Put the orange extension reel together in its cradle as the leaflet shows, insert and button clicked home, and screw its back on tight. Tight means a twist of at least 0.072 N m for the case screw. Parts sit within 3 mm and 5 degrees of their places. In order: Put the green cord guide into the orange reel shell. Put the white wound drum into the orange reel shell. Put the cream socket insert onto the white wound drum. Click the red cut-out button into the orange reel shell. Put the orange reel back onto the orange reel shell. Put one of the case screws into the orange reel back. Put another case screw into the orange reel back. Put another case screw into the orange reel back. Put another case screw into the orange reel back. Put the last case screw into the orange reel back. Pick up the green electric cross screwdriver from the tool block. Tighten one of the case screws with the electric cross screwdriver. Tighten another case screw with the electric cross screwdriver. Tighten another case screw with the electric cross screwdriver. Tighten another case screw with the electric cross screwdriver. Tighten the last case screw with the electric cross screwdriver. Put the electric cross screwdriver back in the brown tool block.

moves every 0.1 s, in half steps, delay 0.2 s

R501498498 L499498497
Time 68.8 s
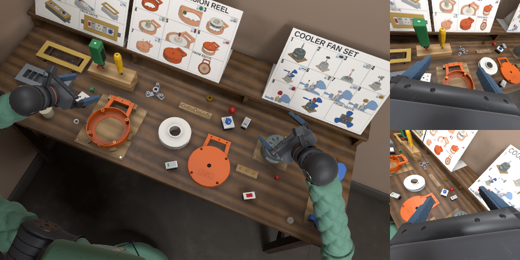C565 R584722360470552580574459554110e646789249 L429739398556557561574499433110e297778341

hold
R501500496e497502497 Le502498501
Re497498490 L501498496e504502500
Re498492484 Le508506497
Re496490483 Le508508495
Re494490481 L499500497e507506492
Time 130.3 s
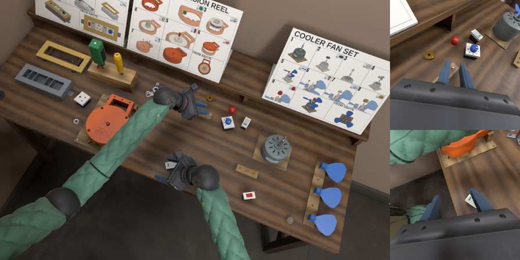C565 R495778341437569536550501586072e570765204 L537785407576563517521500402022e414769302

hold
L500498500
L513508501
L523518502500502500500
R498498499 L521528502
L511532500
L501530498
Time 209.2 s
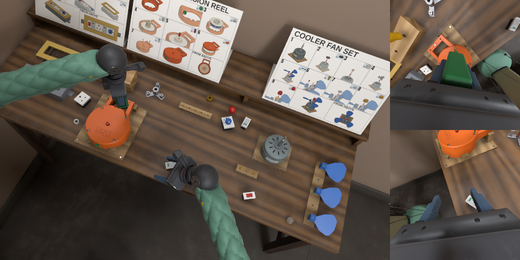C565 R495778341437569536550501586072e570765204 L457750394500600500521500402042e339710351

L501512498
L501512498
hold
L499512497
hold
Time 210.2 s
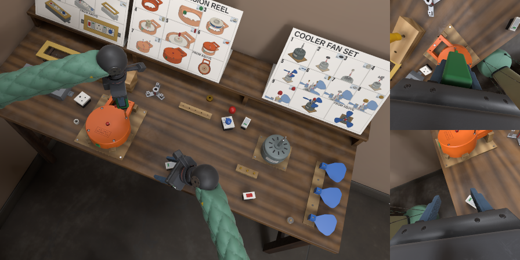C565 R495778341437569536550501586072e570765204 L457750394500600500521500402042e339710351

hold
hold
L500512496
hold
hold
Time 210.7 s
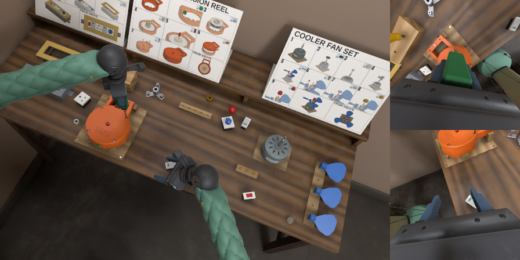C565 R495778341437569536550501586072e570765204 L457750394500600500521500402042e339711351

L499512497
hold
hold
hold
hold
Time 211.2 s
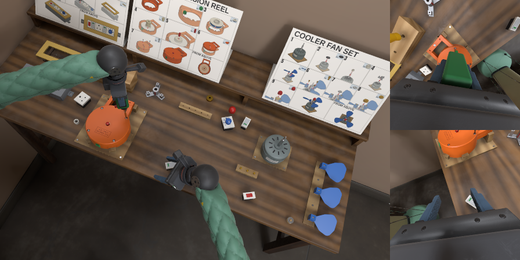C565 R495778341437569536550501586072e570765204 L457750394500600500521500402042e339711351

hold
L499512497
hold
hold
hold
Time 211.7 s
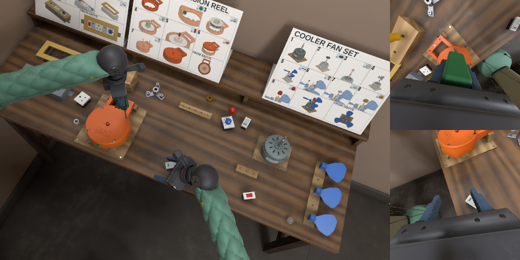C565 R495778341437569536550500586072e570765204 L457751394500600499521499402042e339711351

hold
hold
hold
hold
hold
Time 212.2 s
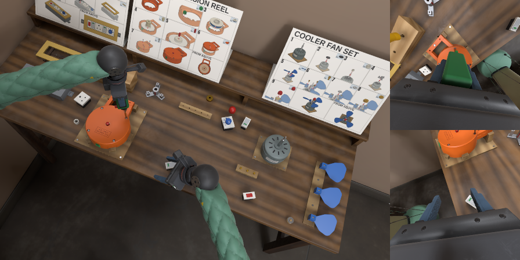C565 R495778341437569536550501586072e570765204 L457751394500600499522499402042e339711351

hold
hold
hold
hold
hold
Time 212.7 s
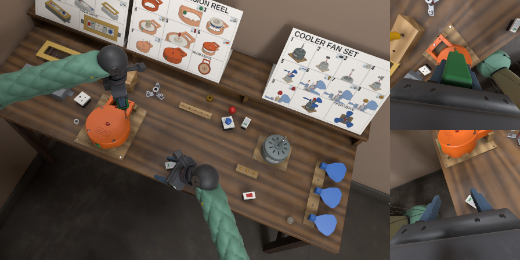C565 R495778341437569536550501586072e570765204 L457751394500600499523499403042e340711351

L498506495503500499500
L500504496503498499500
L499498497500496500500
L499484497500494500500
L499452497
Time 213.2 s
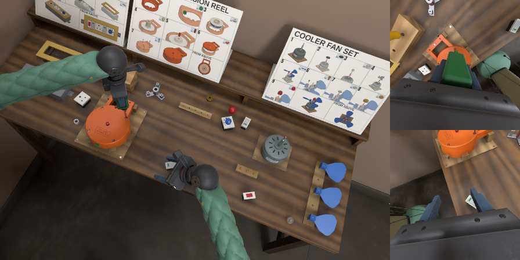C565 R495778341437569536550501586072e570765204 L457751394500600500524500403042e339711350

L498414499502496501500
L491396512500490500500e510446523
L483402528500482500500e504436523
L475436548500472500500e502452516
L468472561500464500500e505478508
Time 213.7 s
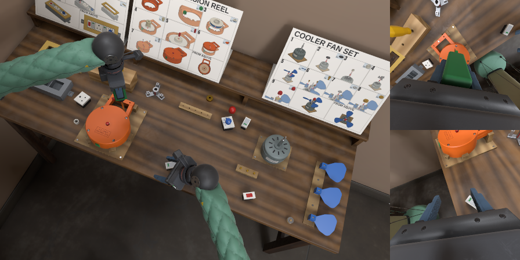C565 R495778341437569536550500586072e570765203 L455733397500600500533500405042e338701354

L463492569500458500500
L463496569500460500500
L463494569502458501500
L464494567502458501500
L464494566502460501500
